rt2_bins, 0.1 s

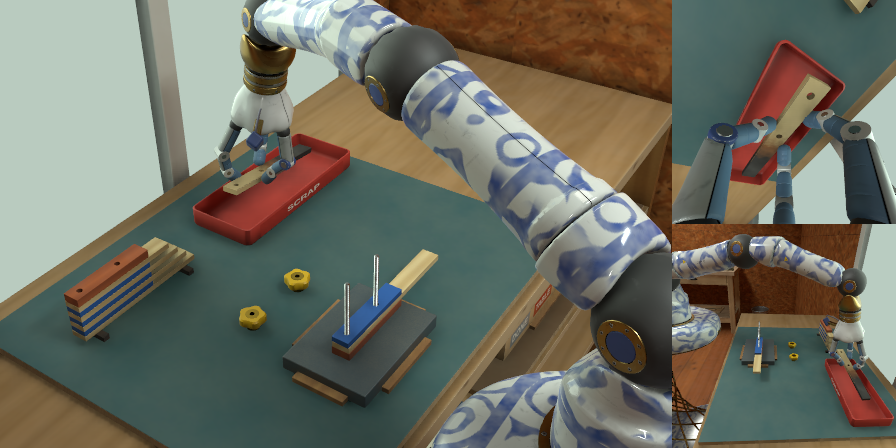R 698 -243 937, 16 0 -99, 99 2 16, 39, tips 0 -18 146, 27 17 146, -27 16 147. Base. Camera -34 610 1638, 46 -67 -58, -83 -56 -1

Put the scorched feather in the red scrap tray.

0 129 127 128 128 128 128 212 128 128 128 128 128 128 128 128 128 128 128 128
